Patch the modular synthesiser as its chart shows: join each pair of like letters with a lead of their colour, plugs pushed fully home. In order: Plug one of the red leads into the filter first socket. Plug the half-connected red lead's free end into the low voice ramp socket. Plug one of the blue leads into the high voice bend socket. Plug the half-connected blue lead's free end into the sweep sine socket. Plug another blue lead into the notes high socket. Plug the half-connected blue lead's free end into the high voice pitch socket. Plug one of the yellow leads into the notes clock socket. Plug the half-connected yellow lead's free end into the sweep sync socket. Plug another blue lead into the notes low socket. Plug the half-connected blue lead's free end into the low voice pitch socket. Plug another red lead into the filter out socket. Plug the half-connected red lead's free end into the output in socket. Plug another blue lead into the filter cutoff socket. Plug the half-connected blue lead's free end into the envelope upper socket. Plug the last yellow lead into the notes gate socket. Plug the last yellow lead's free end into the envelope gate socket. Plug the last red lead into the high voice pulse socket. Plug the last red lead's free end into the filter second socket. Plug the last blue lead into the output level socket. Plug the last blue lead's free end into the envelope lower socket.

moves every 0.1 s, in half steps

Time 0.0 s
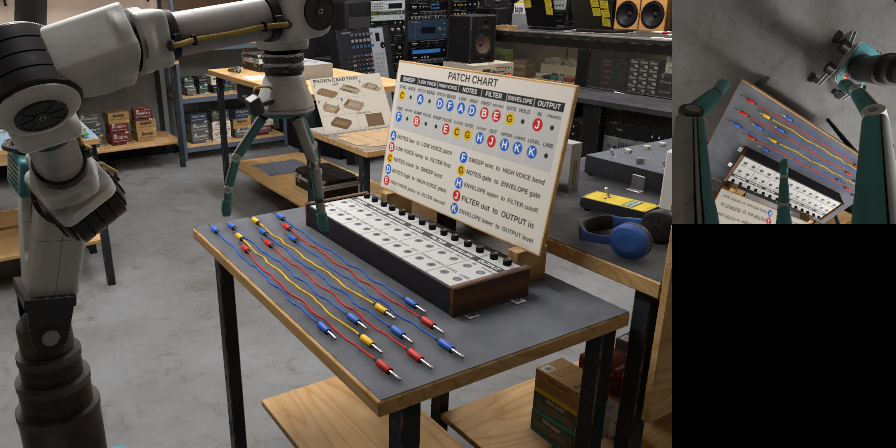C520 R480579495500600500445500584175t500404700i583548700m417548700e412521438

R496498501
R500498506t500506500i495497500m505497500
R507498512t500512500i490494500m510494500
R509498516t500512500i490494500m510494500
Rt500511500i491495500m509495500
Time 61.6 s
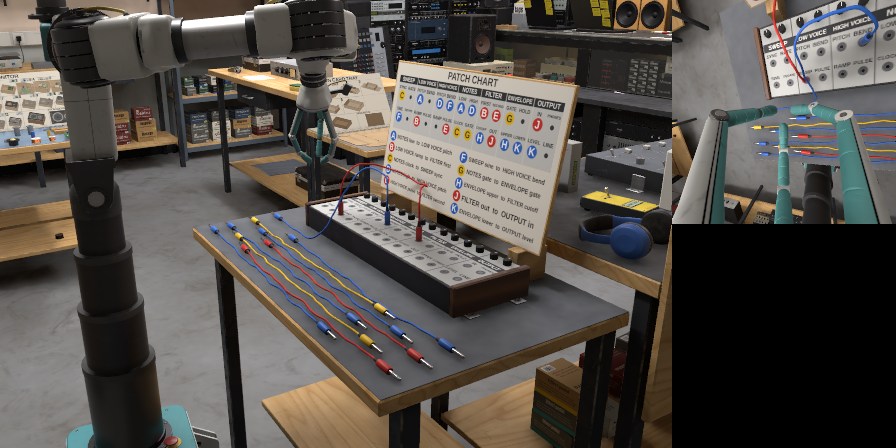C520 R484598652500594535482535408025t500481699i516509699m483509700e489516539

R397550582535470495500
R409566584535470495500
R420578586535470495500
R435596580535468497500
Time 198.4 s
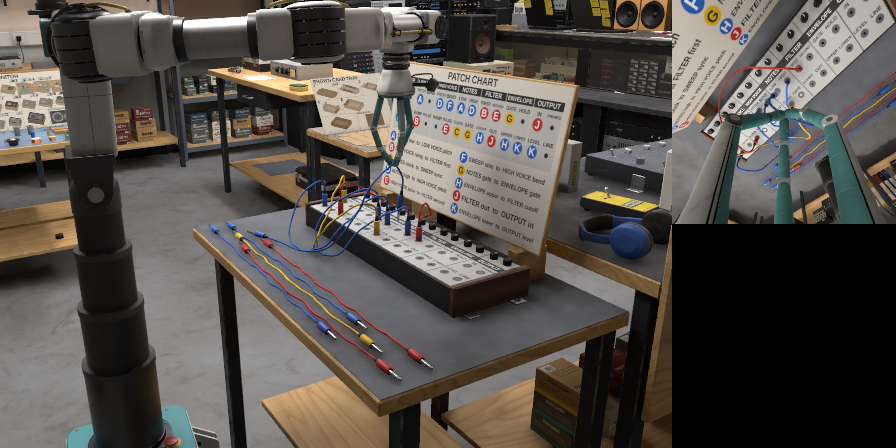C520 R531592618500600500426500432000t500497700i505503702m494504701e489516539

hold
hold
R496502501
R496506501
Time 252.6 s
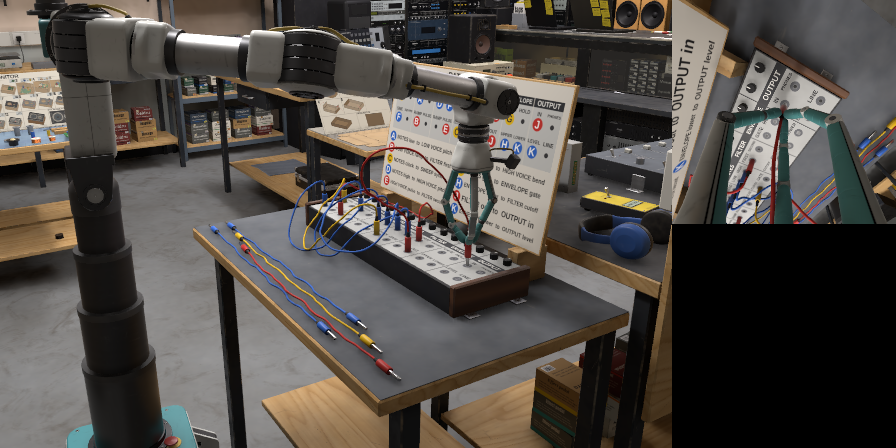C520 R564621567500600500411501454005t500490699i505503699m492505699e487528525

R496544500t500509498i492495497m510495497
R498536501
Ri491494497
R496528501
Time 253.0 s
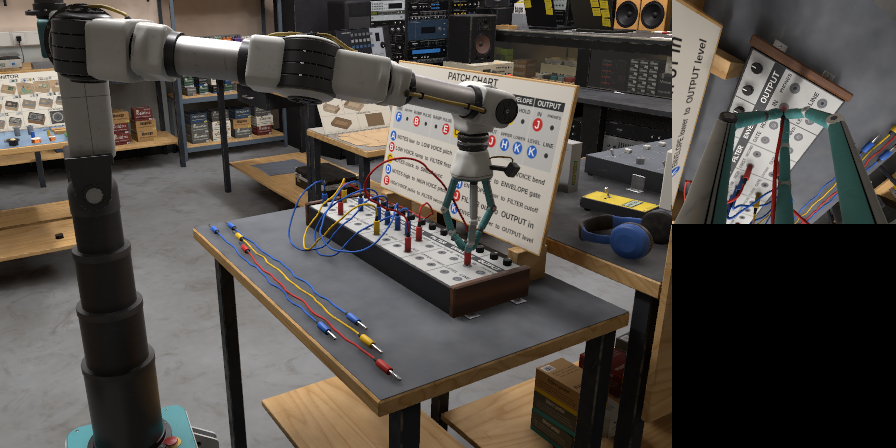C520 R565625566500600500411500454004t500491699i506504699m493506699e487530526

hold
hold
hold
R494506502t500505498i493495497m507494497
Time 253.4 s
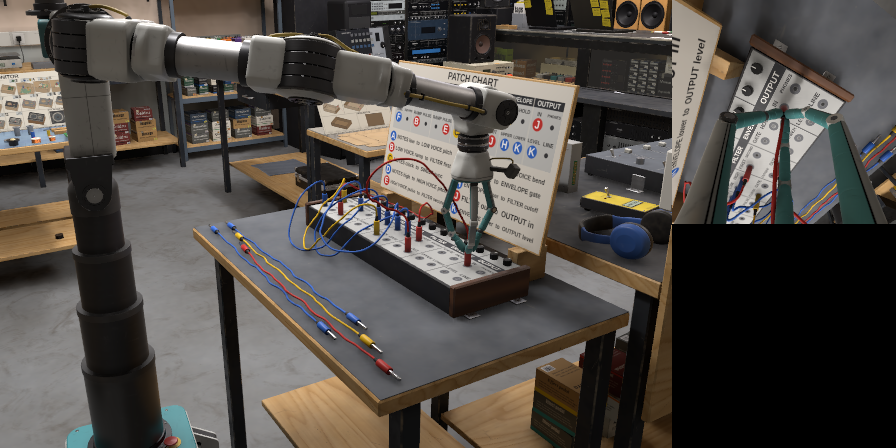C520 R565626566500600500411500454004t500491699i506504699m493506699e487530526

R494502502t500499499i500499499m500498499
R494496502t500492500i508504500m493502500
R494488502t500490501i510505501m490504501
R496472501t500491501i511506501m490504501
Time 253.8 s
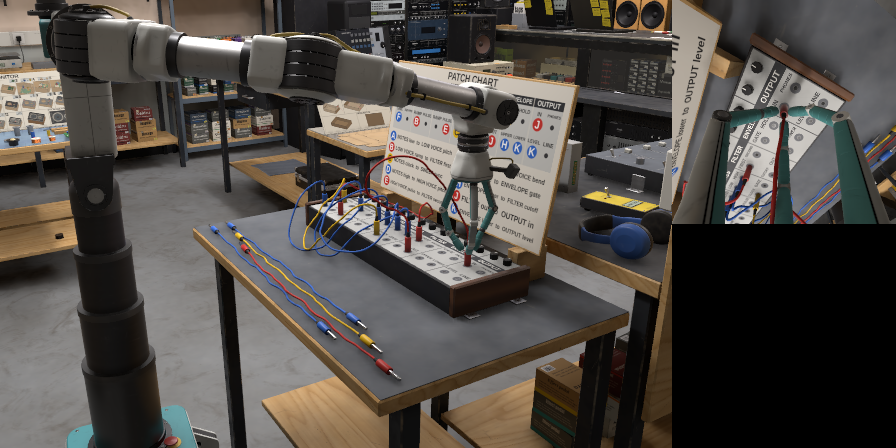C520 R564625567500600500411500454021t500482700i514508699m486508699e487530526

R496450500t500497500i505503500m495502500
R490424502i501501500m499501500
R481404507
R460394518
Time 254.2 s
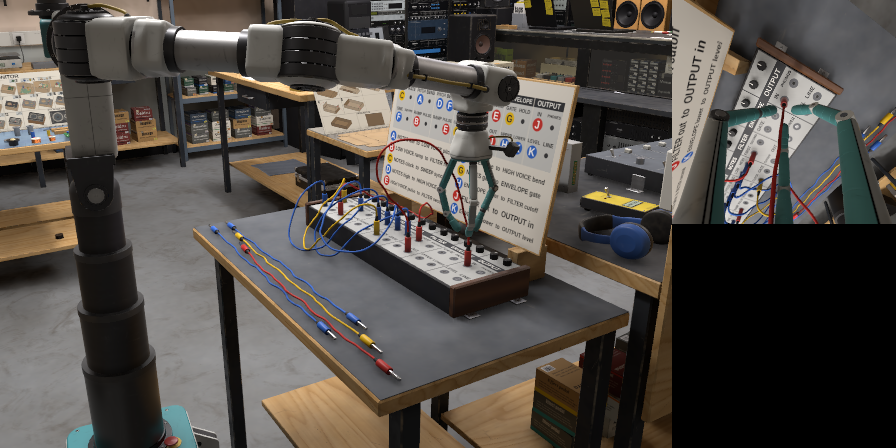C520 R563613567500600500411500454026t500481699i517510699m483510699e487524522

R435396526
R407412537501498502500
R389432545503494501500
R378452551508484499500
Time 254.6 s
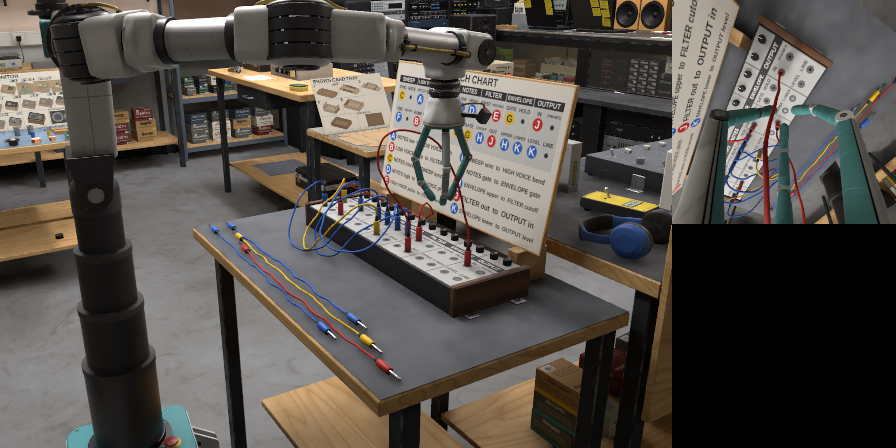C520 R549600573501600501412501452026t500481699i517510699m483510699e484515513

R373466554512474497500e474484435
R369476555516466498500e471492434
R369482555520462496500e469498435
R369488555522460495500
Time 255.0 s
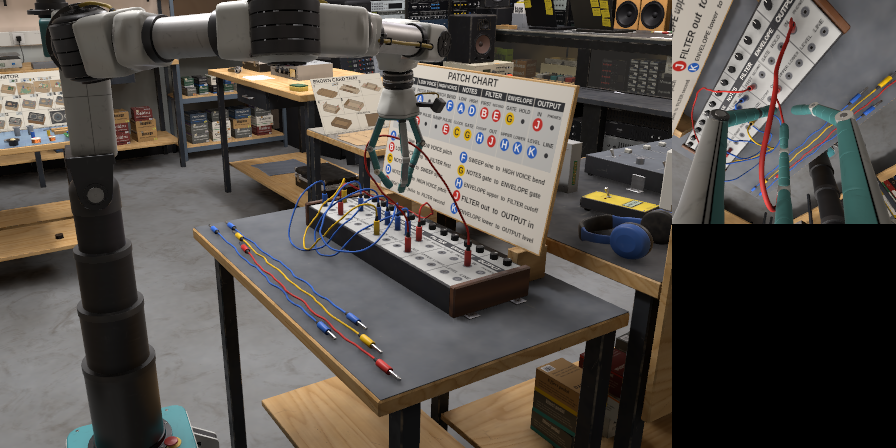C520 R528596583503599511423509437026t500481699i517510699m483510699e479512502

R370492557522460495500
R371496561523460497500
R372500562523460497500
R374502566522458495500
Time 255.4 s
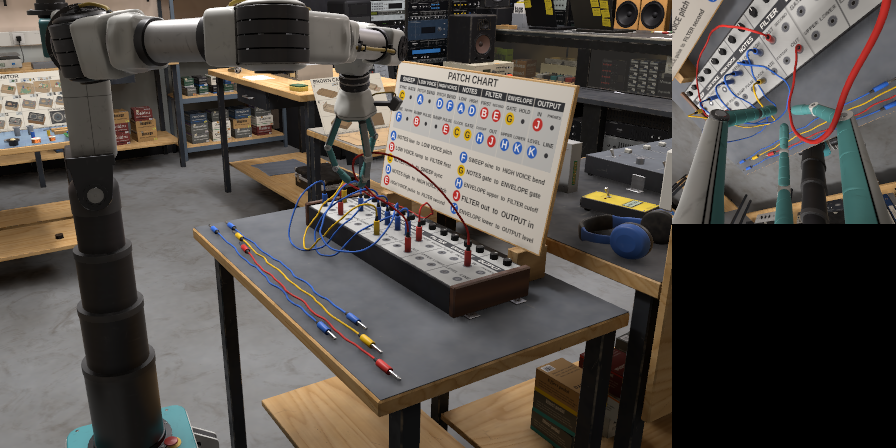C520 R507595594502597524440520423026t500481699i517510699m483510699e476514494

R375504565522458495500e490516480
R377506569522458495500e496516489
R380510572522460495500e501516497
R382514576522460495500e507520512
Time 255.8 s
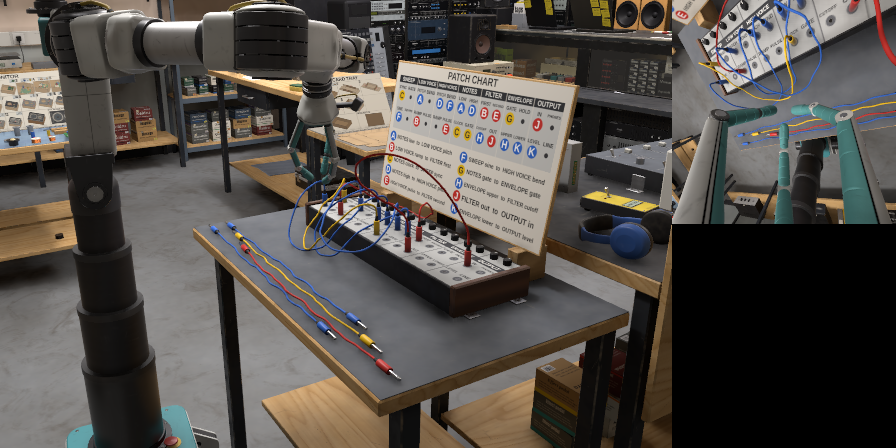C520 R486597606498594535461532414026t500481699i517510699m483510699e475516494

R384516577522458495500
R388518580522458495500
R391520583522458495500
R393524588524460495500
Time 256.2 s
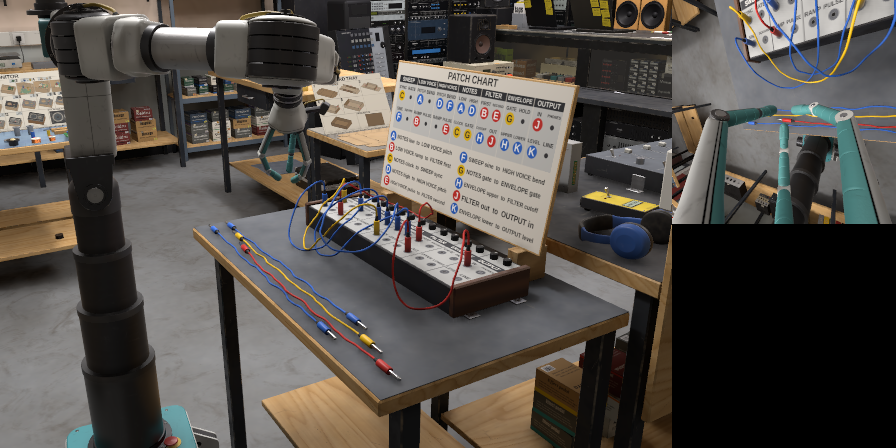C520 R468600620491589545483543411026t500481699i517510699m483510699e479520499

R399528591524460495500e525538557
R402532594523460493500e527540567
R407536596521458494500e527544578
R410542599521458494500e525550583
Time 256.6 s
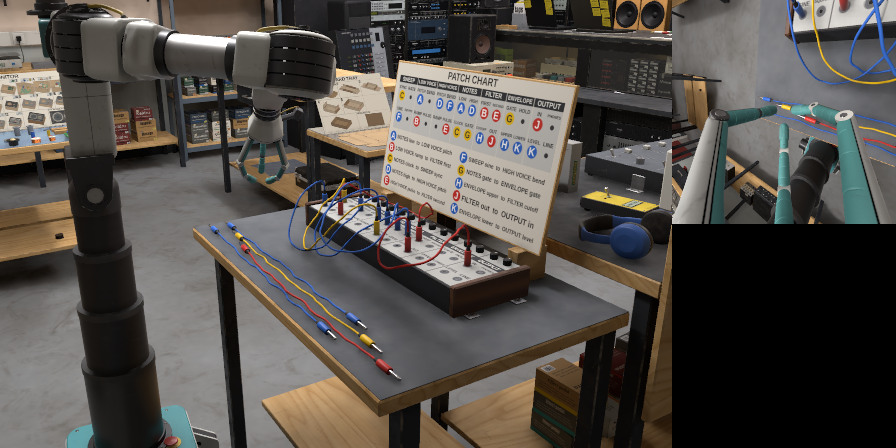C520 R452605636483583553506554416026t500481699i517510699m483510699e484527512

R415548599522460495500e517562586
R419556599524460495500e511568586
R425564597524460495500
R432574594521464494500
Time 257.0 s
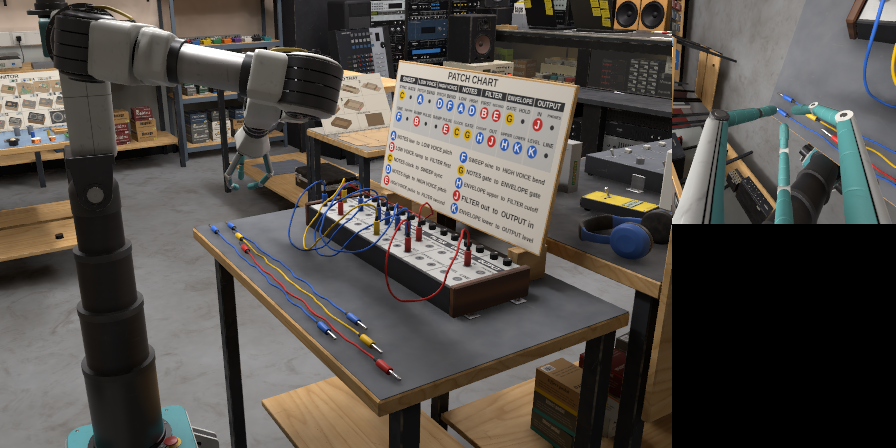C520 R438615653472577558526564428026t500481699i517510699m483510699e487537528

R438586587517470495500
R448596575513478495500
R459602560
R473594539
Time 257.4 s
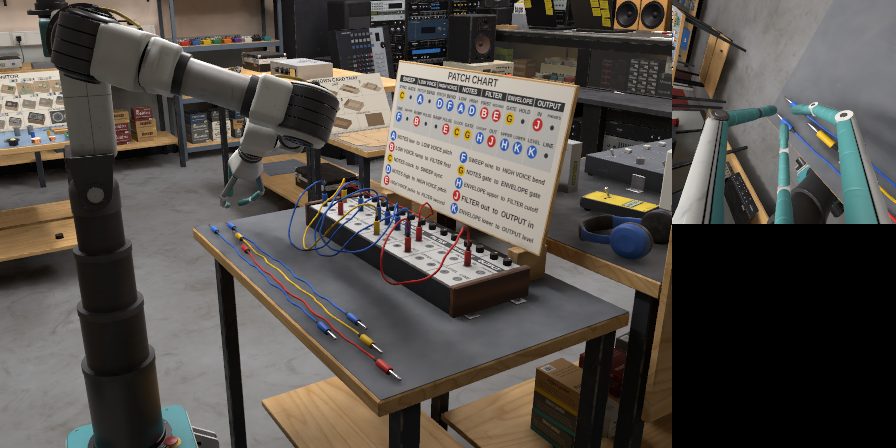C520 R430631665466574559536568436026t500481699i517510699m483510699e484551542

R483578522e482548525
R491550510502500499500e489528509
hold
hold
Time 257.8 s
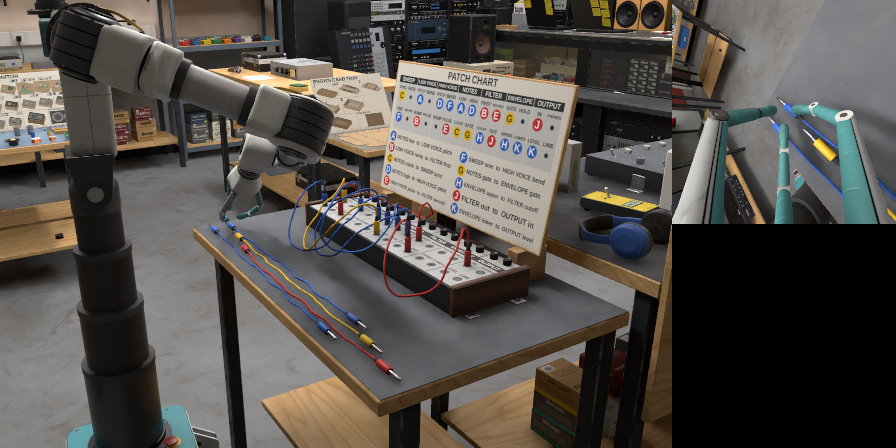C520 R429639667466573559536568436026t500481699i517510699m483510699e482557546

hold
hold
hold
hold
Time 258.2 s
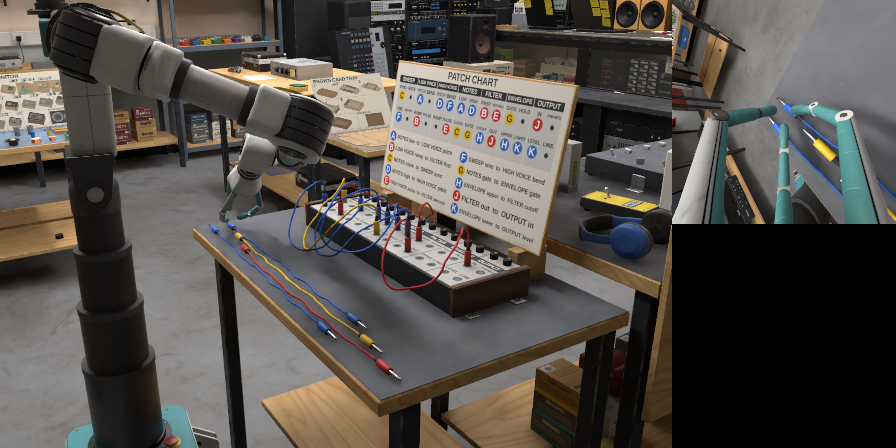C520 R429639667466573559536568436026t500481699i517510699m483510699e482557546

R498500501
hold
hold
hold
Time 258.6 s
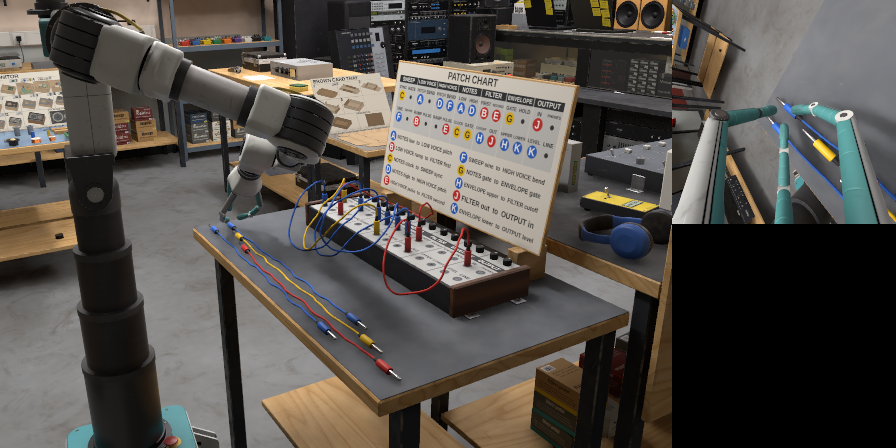C520 R429639667466573559536568436026t500481699i517510699m483510699e482557546

R497502503
R495518509
R492534516
R490548517
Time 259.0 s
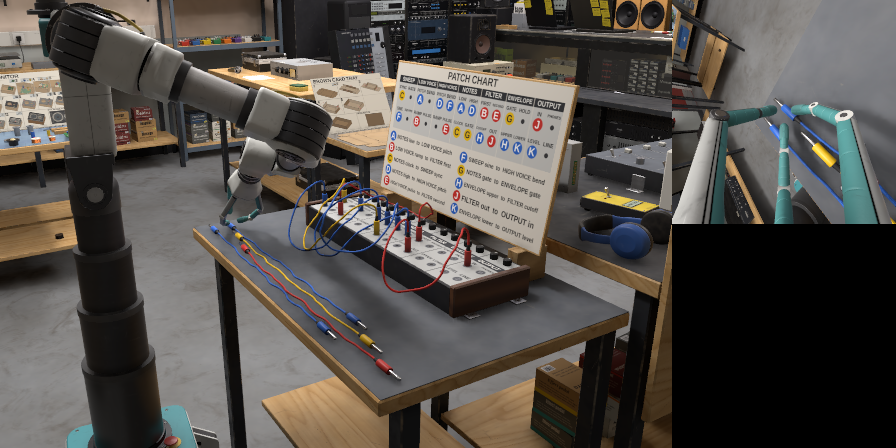C520 R428643669466573559536568437026t500481699i517510699m483510699e481559547

R490548513
R494534507
hold
hold
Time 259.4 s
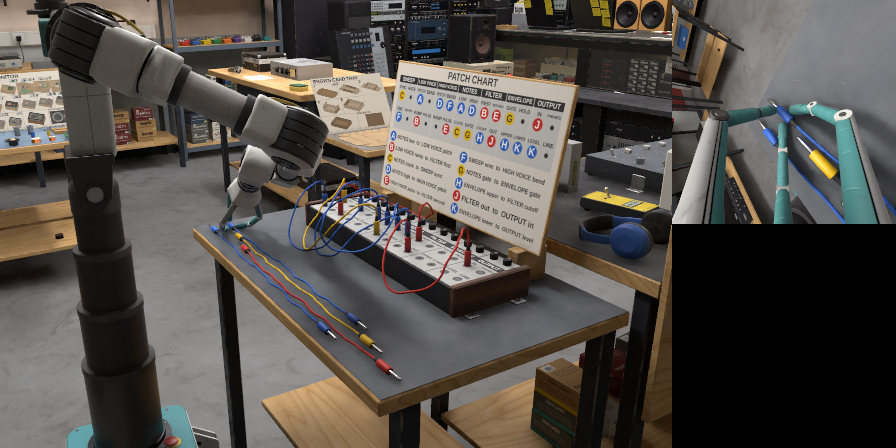C520 R428648670466573560536568437023t500481699i516507698m484507699e479563548

Rt500502500i499502501m502502501
R496506501t500504500i497501501m504501501
Rt500504500i497501501m504501501
Rt500504500i497501501m504501501
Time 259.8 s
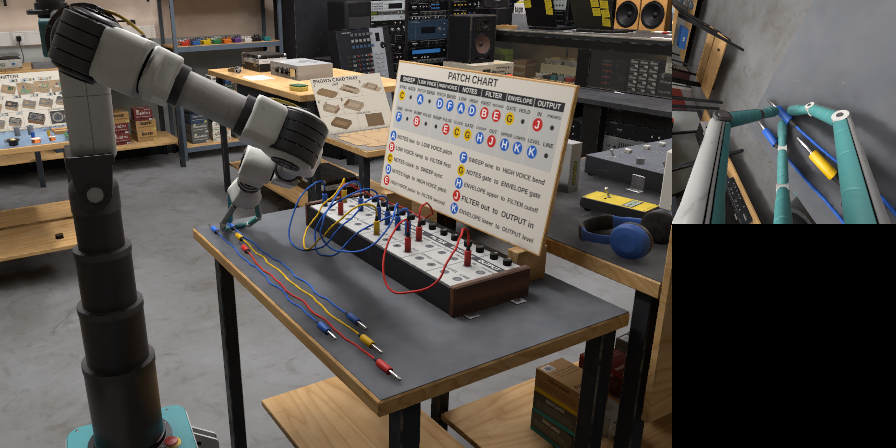C520 R428648670466573560536568437015t500485699i513505698m487504699e479563549

Rt500504500i496501501m504501501
Rt500505500i500503501m504500501
Rt500502499i497501499m504501499
Rt500503498i495500498m505500498
hold
Ri495500499
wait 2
R498498501t500505499i493499499m508499498
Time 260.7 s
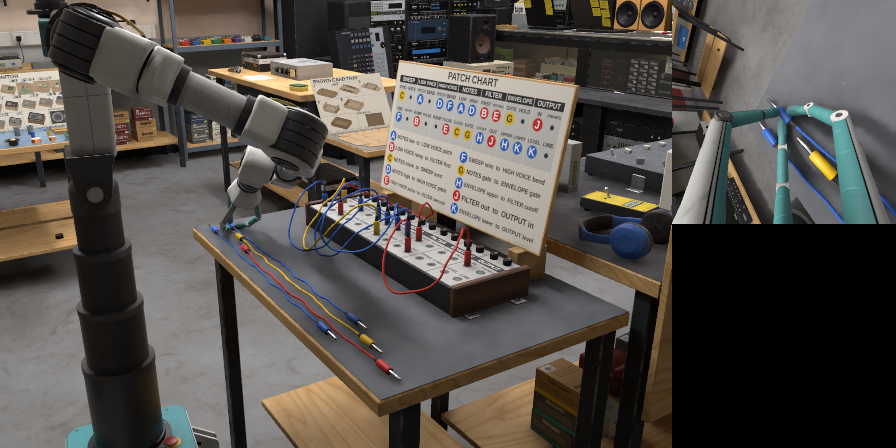C520 R428648670466573560536568437012t500487699i512504698m489503699e479564549

R498494501i492498498
R498490501m508498498
R497482499m509497497
R504466494i491497497
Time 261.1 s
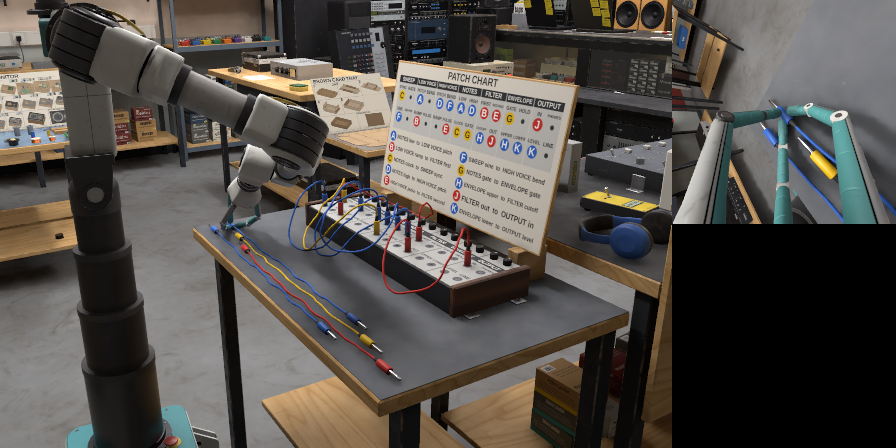C520 R428647670466573559536568436011t500489698i512505699m489504699e479563549

R509446485t500502499
R520422475495498498500
R530400466491498493500e534414473
R542384459481496486500t500501500
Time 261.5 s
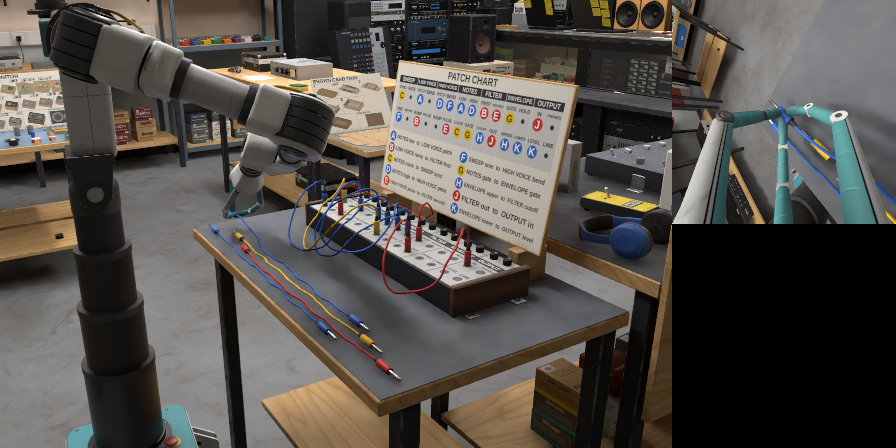C520 R431636666467575558537567435010t500490698i512505699m489504699e483555545

R548380453474492478500
R556384447468490474500m510497497
R560390441463490472500
R569398436462490470500
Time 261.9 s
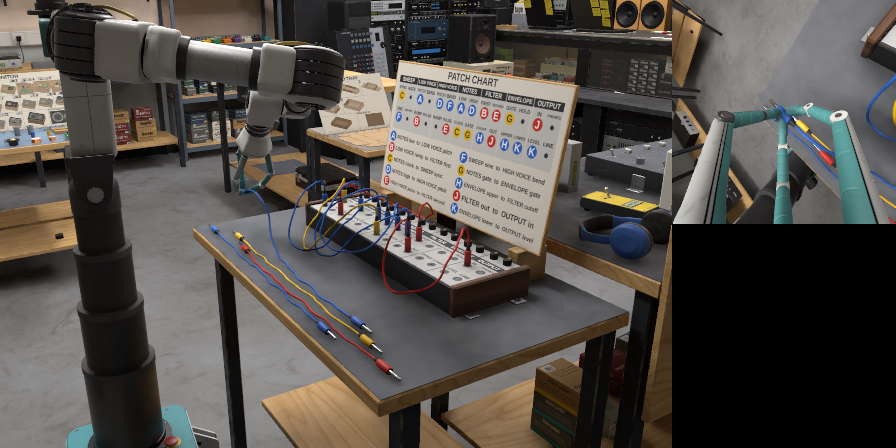C520 R441618657476587544548550428010t500489698i512504699m489504699e489533545

R574406433462490470500i490498497m509498497
R582418430462490470500e499390503
R587428428462490470500
R593438426462492470500
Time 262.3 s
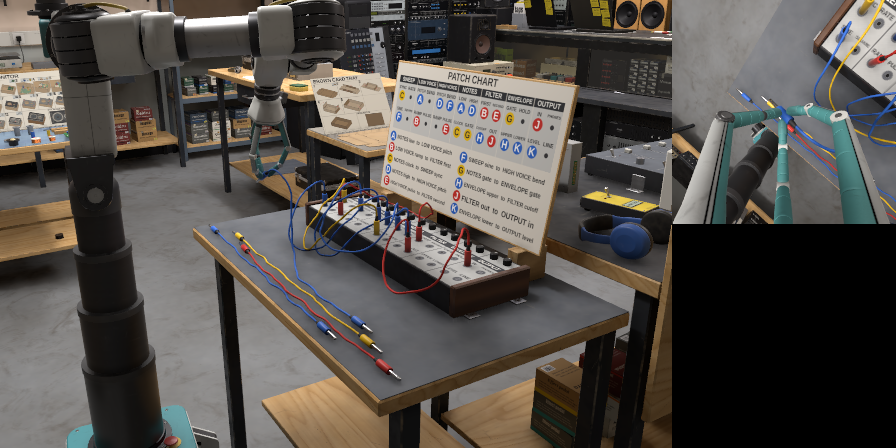C520 R456604644490597524559525423010t500489698i512505699m489504699e489514544

R597446424462492470500
R599456424462492470500m510498497
R599464425461490468500
R602470426461490468500i490498497e490444506
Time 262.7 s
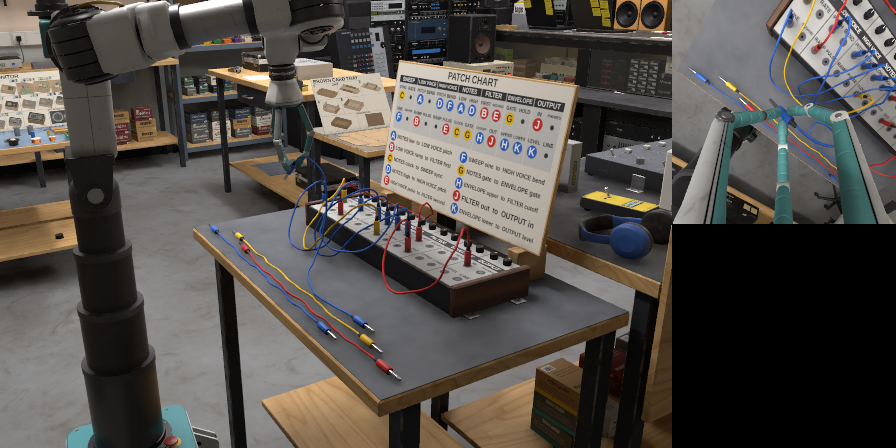C520 R474597629506600503565498424010t500489698i512505699m489504699e488503544

R604474428461490468500e489450511
R609478428462492470500e489456511
R610484430462492470500
R612488435462492470500m510499497
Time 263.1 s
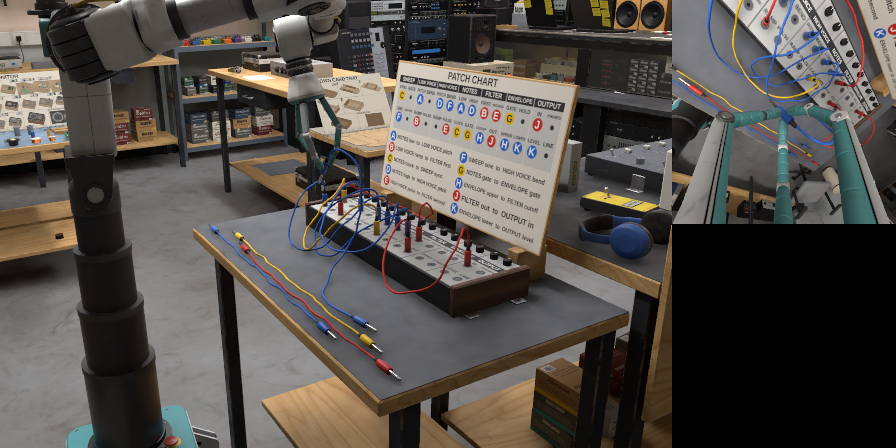C520 R493593616523596482566471431010t500489698i512505699m489504699e486495545

R613494437464490469500t500501500
R615504443464490469500
R616516445466492470500i490499497
R610542451473494476500
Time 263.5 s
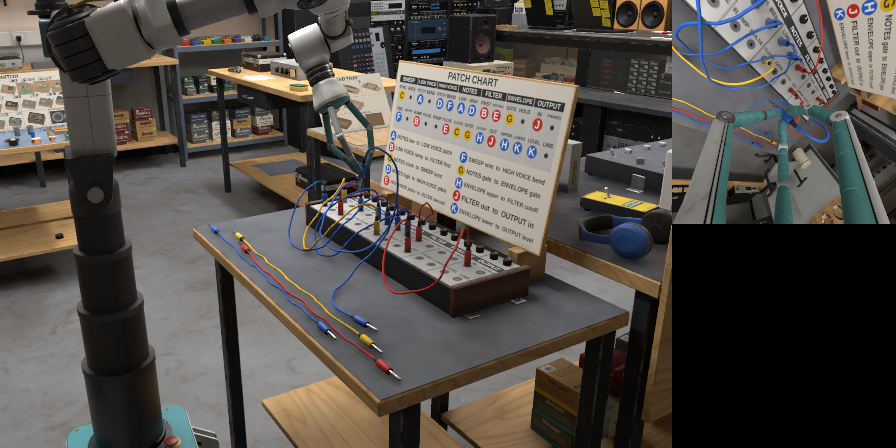C520 R514593604540585465562447442010t500489699i512505699m489504699e485493549

R598568458481496484500
R570594470
R542608481496498495500
R519602493m510499496
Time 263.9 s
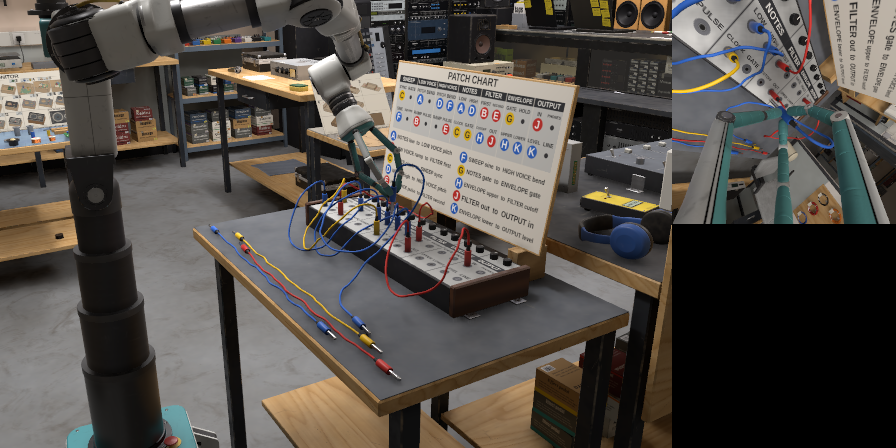C520 R528607598545579459560439448010t500490699i512505699m489504699e487502552

R506584498
R500552500
R496526501
hold
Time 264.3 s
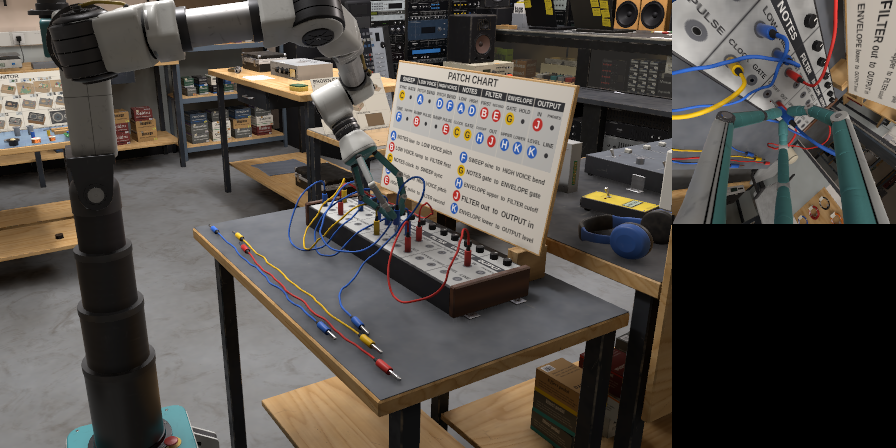C520 R529618597546579459559438448010t500490699i512505699m489505699e488509555

hold
hold
R498500501
R502510499
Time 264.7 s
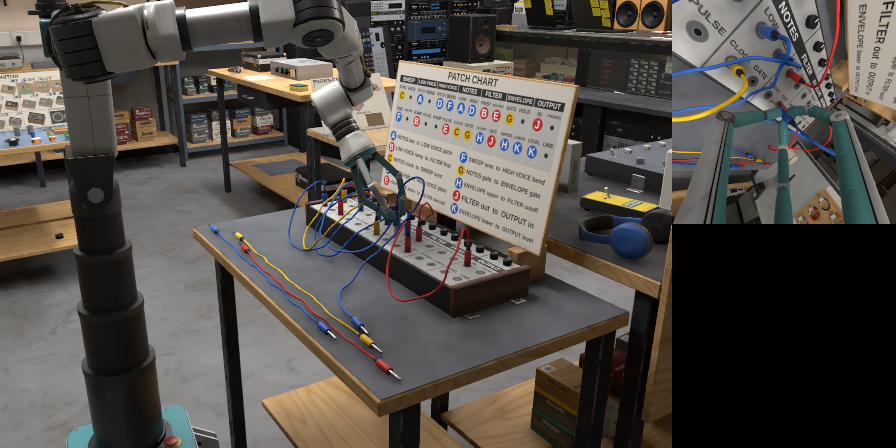C520 R529618598546579459559438448010t500490699i512505699m489505699e488509555

R504520500499500498500
R504522500
R501520502
R498516501t500504499i491497498m509496498
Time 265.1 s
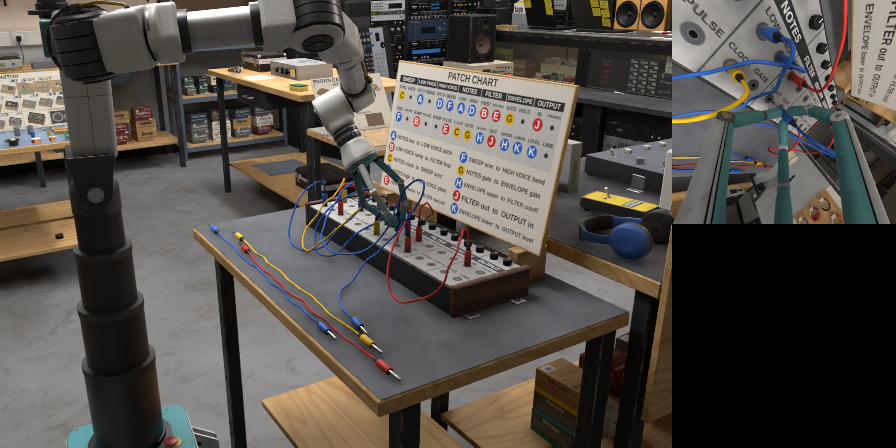C520 R530622597547578459559438448010t500490699i512505699m489505699e488512556

R498512501
R498508501
Rt500504499i490496497m510496497
hold
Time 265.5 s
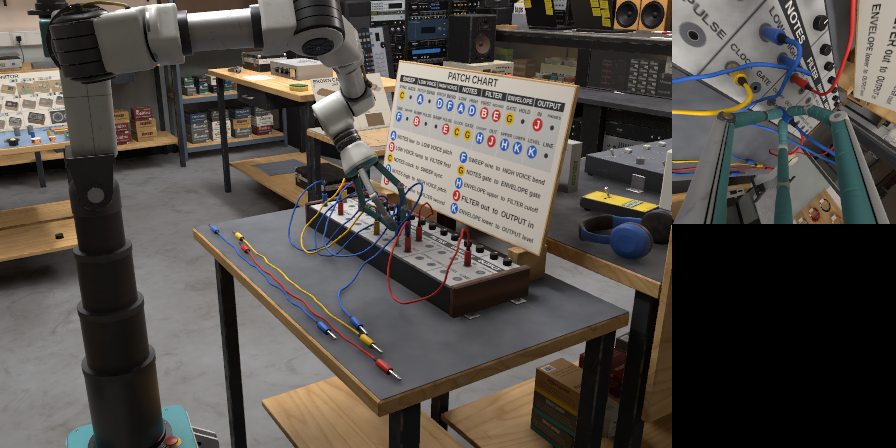C520 R530624597547578459559438448009t500491698i512505699m489504699e488513556

hold
Rt500504499
R498500501
R498504501
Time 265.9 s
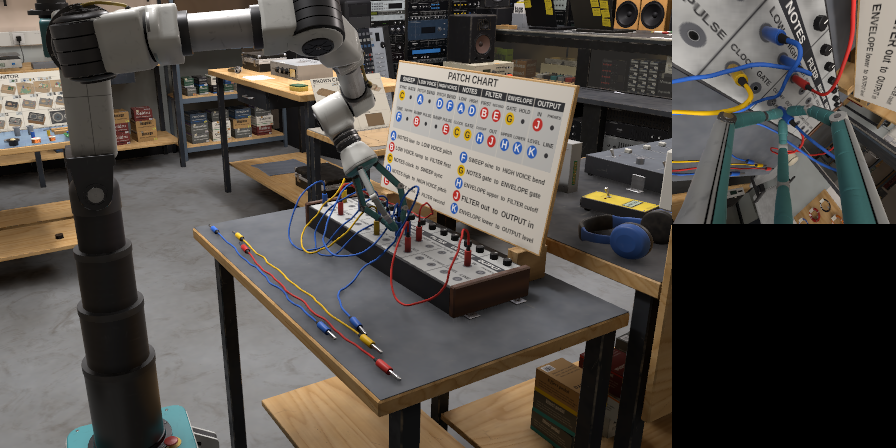C520 R530624597547578459559438448009t500491698i512505699m489504699e488513556

R498504501t500500499i494499498m506499498
Rt500492500i502503499m498503499
R496500501t500488501i507506500m493506500
Rt500488501i507506500m492507500
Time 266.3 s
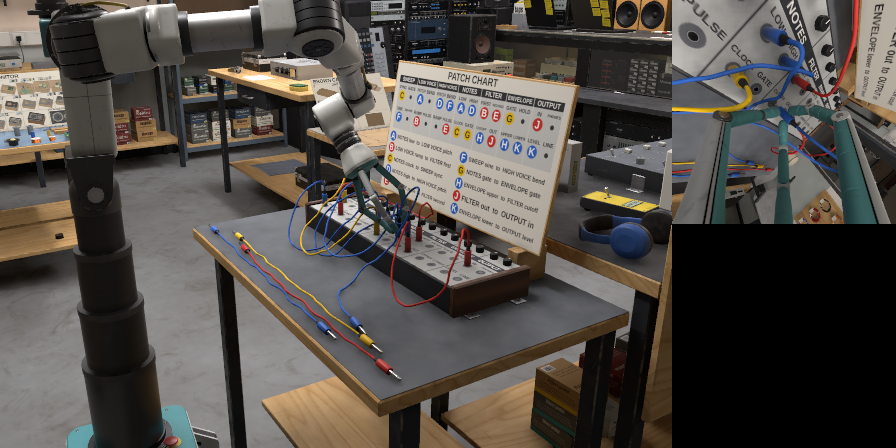C520 R530625597547578459559438448015t500487698i513506699m488505699e488514556

Rt500491501
Rt500495501
hold
hold
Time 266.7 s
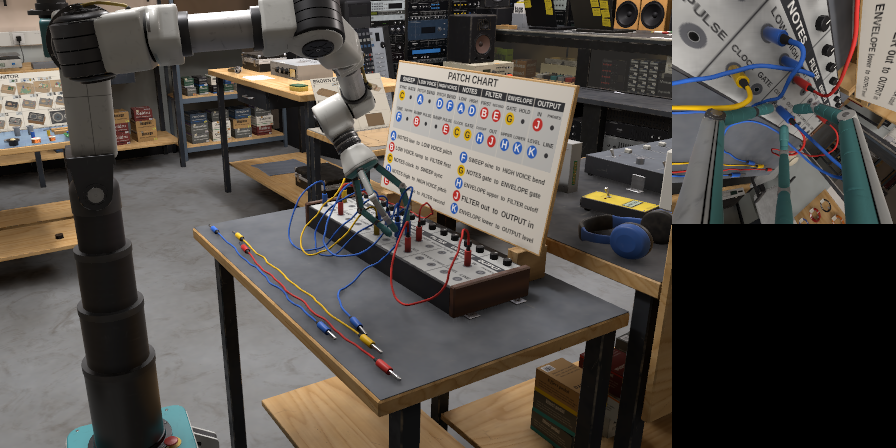C520 R530625597547578459559438448034t500475700i519511699m481511699e488514557

R498496501503500503500
R499496498507500508500t500501500
R501494497512500514500t500502500
R502492495517500521500e504494440
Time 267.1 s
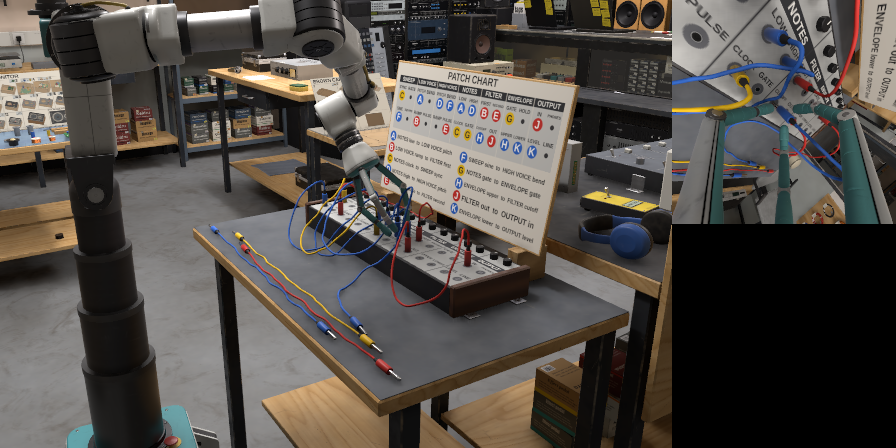C520 R530625597544581462561442446033t500476700i519511699m481511699e489513553

R504488494524500527500t500502499e504494429
R506484493527500530500
R505482491528500532500t500501500
R506476493530500531500
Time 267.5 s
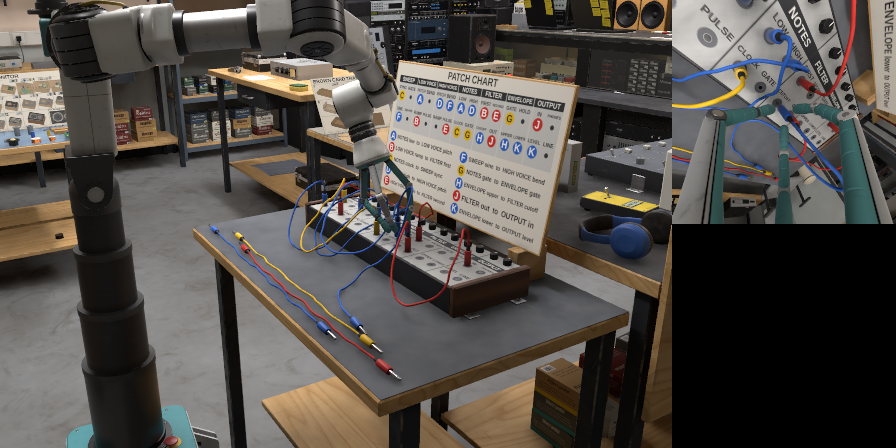C520 R530624597529592474569461440032t500478699i519511699m481511699e489512541

R505474491528500532500
R506472493528500532500
R504474494527500530500
R504476494524500527500t500503500i498499500m502499500
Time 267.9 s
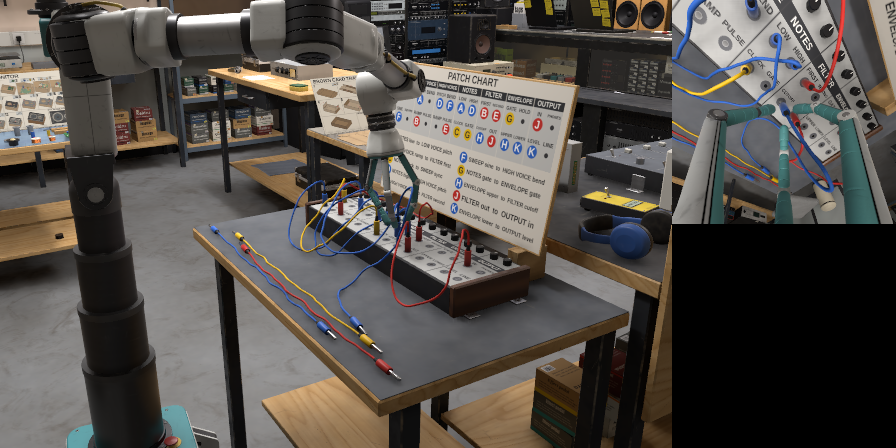C520 R530621597512599489574484435032t500478700i519511699m481511699e488515529

R503480497520500522500t500504499i497498499m503498499
R503484497515500516500t500508498i491495498m509495498
R500490500510500509500t500501500i499500500m500499500
Rt500503499i496498499m504498499
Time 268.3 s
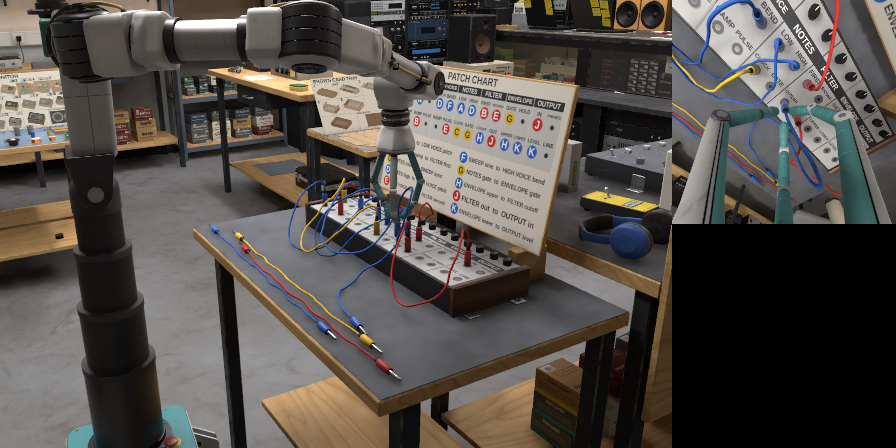C520 R530618596501600499575499434018t500485698i513508698m487508698e487517524

R496496501t500496501i503502501m497502501
Ri502501501
Rt500497501
hold
R499498503t500505500i496498500m503498500
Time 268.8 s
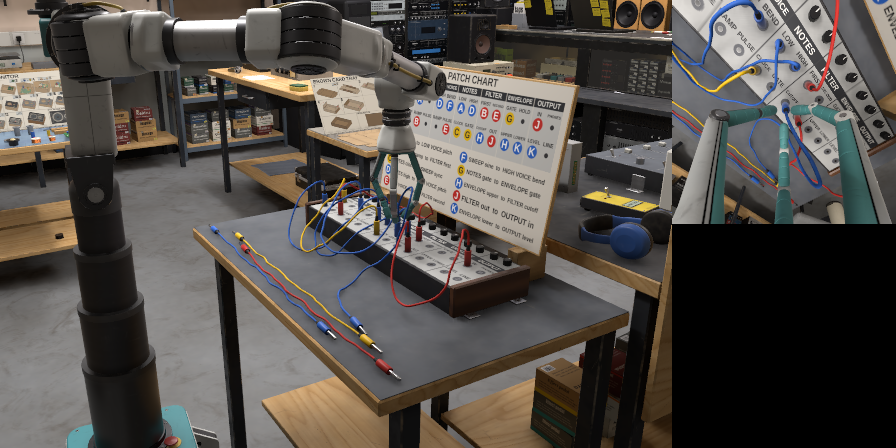C520 R530618596501600500575500434025t500481699i516509699m484510699e487517523

R503498507
R504498511t500505500i496498500
Rt500505500i496498500m503498500
R499496503t500505500i496498500
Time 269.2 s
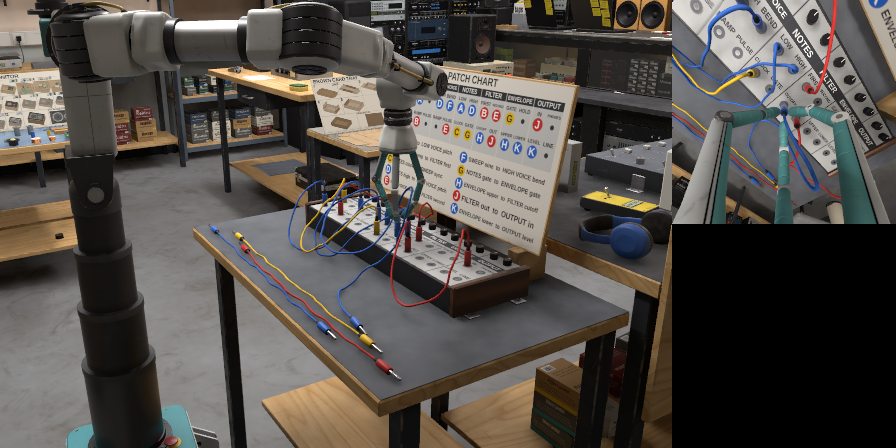C520 R531618598501600500575500434014t500488699i511507699m487507699e487518525

R495496493t500505500i496497500m503498500
R494504490t500505500i496497500m503498500
R494514491t500505500i496497500m503498500
R497526497t500505500i496498500m503498501
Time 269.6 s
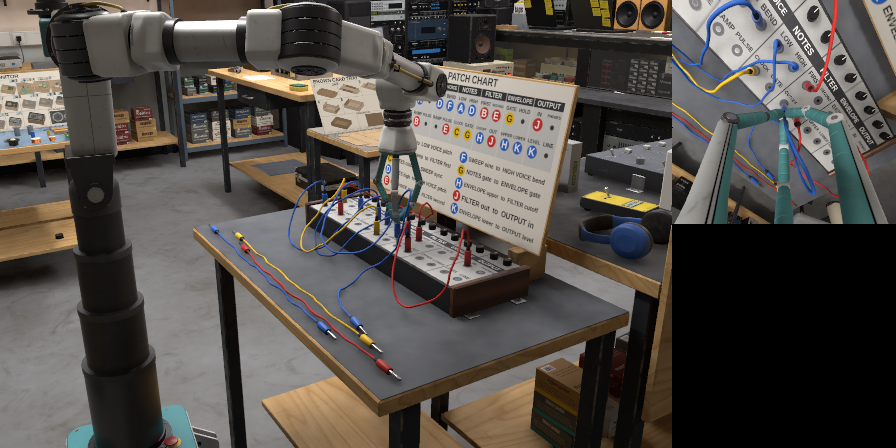C520 R531619597501600500575500434005t500493699i507504699m490505699e487518523

R497534499t500502499i497498499m503499499
R498538501t500505497i491496496m509496496
R497544499i490496496m510495496
R497538499m509496497
